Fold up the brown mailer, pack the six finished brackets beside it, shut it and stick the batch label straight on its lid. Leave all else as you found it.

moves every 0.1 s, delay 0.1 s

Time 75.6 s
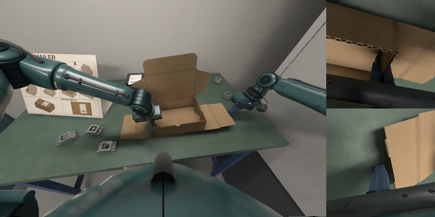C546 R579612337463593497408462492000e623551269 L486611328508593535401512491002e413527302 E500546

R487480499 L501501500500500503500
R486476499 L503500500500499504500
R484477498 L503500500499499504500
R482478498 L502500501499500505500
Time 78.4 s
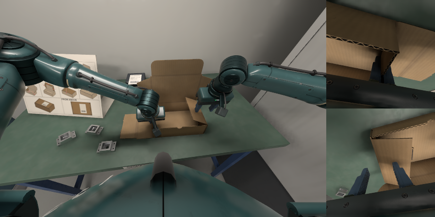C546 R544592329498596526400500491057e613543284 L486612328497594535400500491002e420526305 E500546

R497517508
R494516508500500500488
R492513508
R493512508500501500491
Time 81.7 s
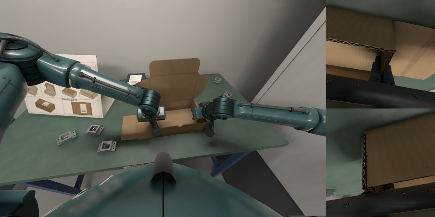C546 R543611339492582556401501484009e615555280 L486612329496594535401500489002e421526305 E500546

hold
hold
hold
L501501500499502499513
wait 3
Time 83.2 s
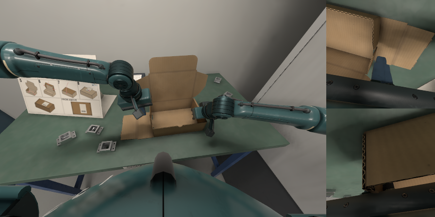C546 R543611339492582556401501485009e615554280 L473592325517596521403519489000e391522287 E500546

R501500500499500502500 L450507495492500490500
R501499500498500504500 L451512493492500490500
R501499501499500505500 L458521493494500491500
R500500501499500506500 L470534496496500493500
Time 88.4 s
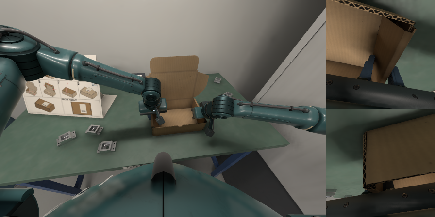C546 R543611339493583556401501485009e615554280 L487610333497597525401501485029e423524305 E500546

hold
L498499501507501502491
L497498502513501503484
L495498503515500503500
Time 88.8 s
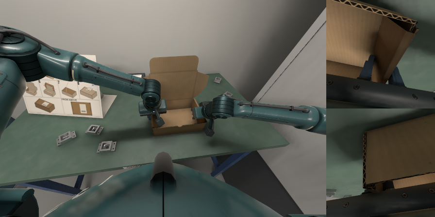C546 R543611339492583556401501485009e615554280 L487610332496595532401500486027e423522304 E500546

L493499503515499503490e507494500
L495503502515499503491e511495501
L497506502514499504500e514501503
L496511502508499503500
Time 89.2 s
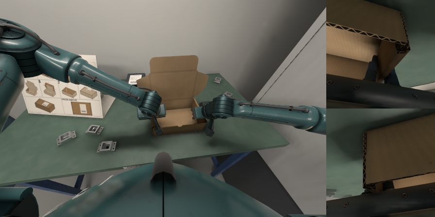C546 R543611339493583556401501486009e615554280 L485609333494585552401501486010e426520305 E500546

L498516501
L498520501
L497521501
L497520501
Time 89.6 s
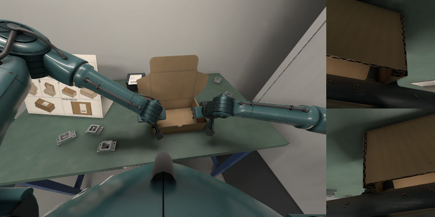C546 R543611339493583555401501486009e615554281 L486611334493583556401501486010e427523306 E500546

L497519501500499501495
L497519501501499501495
L497518502502499501495
hold
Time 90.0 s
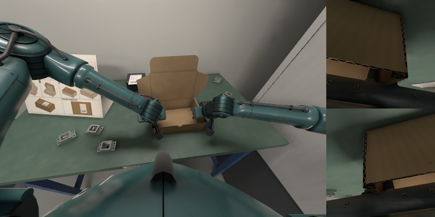C546 R543610340493583555401501486009e615554281 L486612334493584554401501486009e427523306 E500546

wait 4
L497510502
R499502501500499501515 L497503502501499501515
R498500507 L498499503e502497500
R498496512499499501500 L499496504501499500500e502493499
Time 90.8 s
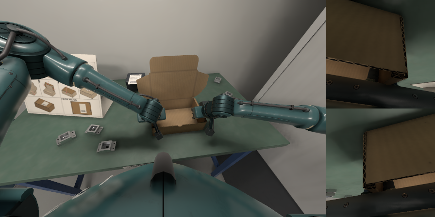C546 R542610339492583555401501485020e615554281 L485611333492584554401500486016e427522305 E500546

R499486507495500500500 L501487499496500499500e495488496
R501475495489500499500 L502476492489500498500
R501470488486500498500 L502471488486500498500
R501472487486500498500 L502472487486500498500
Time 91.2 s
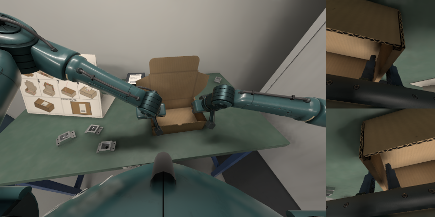C546 R543603340493589545401500485024e613548283 L485604332494589545401500485024e423516302 E500546

R502474486486500498500 L503474486486500498500
R502476486486500498500 L503476485486500498500
R501486491491500498500e496488505 L502486490
R500496497 L500496497497500499500
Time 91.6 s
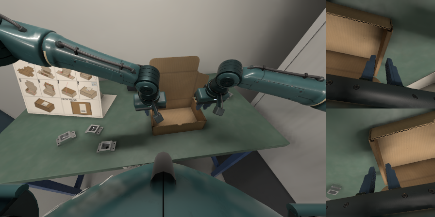C546 R543592334495596527401499485024e612542285 L486593326496596527401500485024e419512300 E500546

hold
L500501501500500500500
L500501500
R500500500
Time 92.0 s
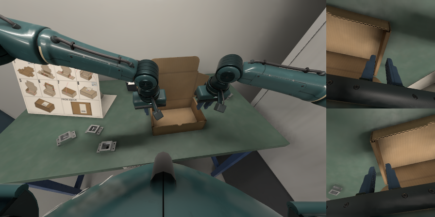C546 R543592334496597525401500485024e612542286 L486593326497597526401500486024e418513300 E500546

hold
L499501499
hold
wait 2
R498492489498501500534 L492492498499501500534
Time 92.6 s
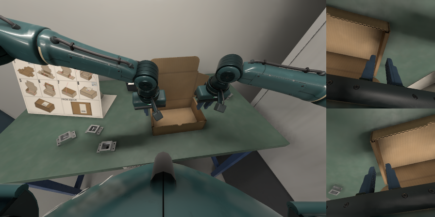C546 R543592334496597526401500485024e612542286 L486593325497597526401500486024e418513300 E500546

R495484477496503500500 L481484495497501500500e480491488
R492484463493504499500 L468486491496502500500e467493483
R490490453491504499500 L458493489494503500500e458501479
R489492450490505499500 L453496488493503500500e455505475
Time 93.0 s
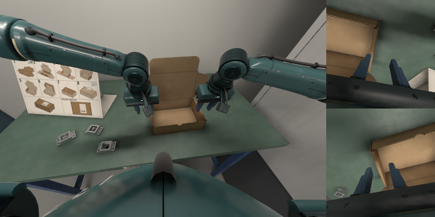C546 R541586321498598518400500490047e611539286 L476588323497598522401500488052e404511293 E500546

R489492449489505499500 L453495488493503500500e455506471
R489492448489505499500 L453494488494504500500e459509469
R489493452490505499500 L453496488493504500500e461511467
R493496470 L453496488493503500500
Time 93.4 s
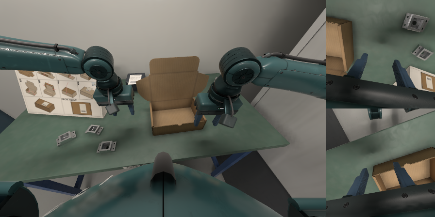C546 R536582299500600504400500498058e609536288 L455585317499599512400500494058e386515279 E500546

L454495488493503500500
L453495488494503500500
R500501500499500500500 L456496489494503500500
L473498493
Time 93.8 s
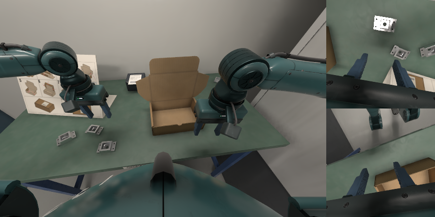C546 R535582294500600501400500499058e609536288 L434583312500600503400500498058e373522263 E500546

R500500500 L491499498
hold
hold
L500500501
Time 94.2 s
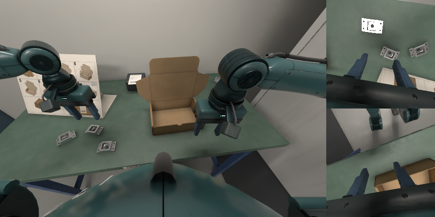C546 R535582294500600500400500499058e609536288 L430583311500600500400500499058e372523262 E500546

hold
hold
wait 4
B500498503
B501493510
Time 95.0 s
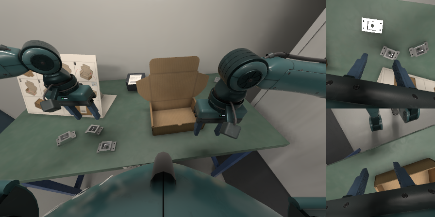C546 R535582294500600500400500499058e609536288 L430583311500600500400500499058e373523262 E500546

B502487521
L501499500 B503481532
B505475541
B506470547
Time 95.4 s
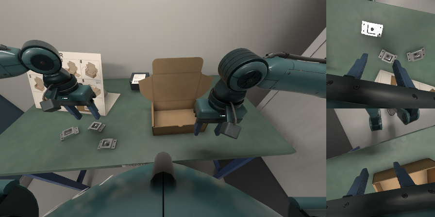C546 R535582294500600500400500499058e609536288 L430583311500600501400500499058e373523262 E500546

L501500500499500500500 B506468552
L500500500 B507467554
B507468554
B506469551
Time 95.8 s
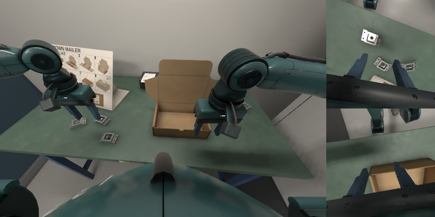C546 R535582294500600500400500499058e608536288 L430583311500600500400500499058e372523262 E500546

B505472546
B505476539
B504482529
B502489519
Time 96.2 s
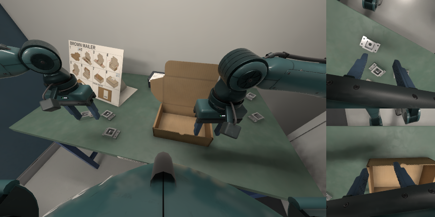C546 R535582294500600500400500499058e608536288 L429583311500600500400500499058e372523262 E500546

hold
hold
hold
hold
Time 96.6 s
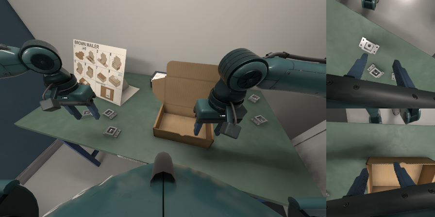C546 R535582294500600500400500499058e609536288 L430583311500600500400500499058e373523262 E500546

hold
R501484501 L491504509503497501500
R503467504 L481509519507495501500
R508458512502500500500 L474513525509493501500
R515456519503499500500 L470514528511492501500
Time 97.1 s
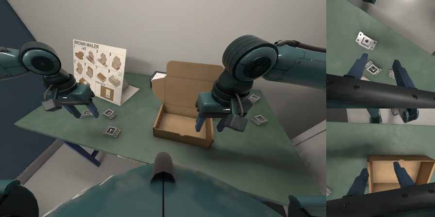C546 R537570297500600502400500500058e609531287 L423586318498600508400499492058e371526260 E500546

R519457523504499500500e508479487 L469515530512491502500
R519458525504499500500e508471483 L469515530511491502500
R520459528504499500500e506471483 L469515530511491502500
R520462531505499500500e503475486 L469514530512492502500
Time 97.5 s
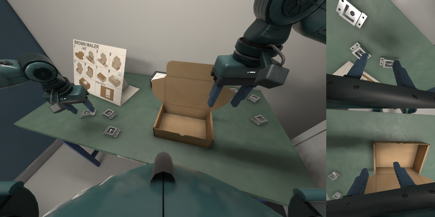C546 R545551308499600507400500498058e612520281 L409593331494597524402499479058e369530257 E500546

R519468536505499500500e499481492 L472513528511492502500
R518475541505500500500e496484496 L476511523509493502500
R518483547505500500500e494490501 L486507514506496501500
R516490549505499500500e491496508
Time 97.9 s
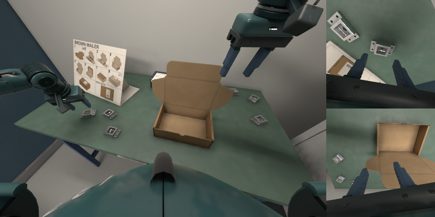C546 R553539326499599514400499497058e611513278 L399597341489593536405500470058e369532257 E500546

R514497551505499500500e489500512
R512503553505499500500
R511506553505499500500
R512508552505500500500
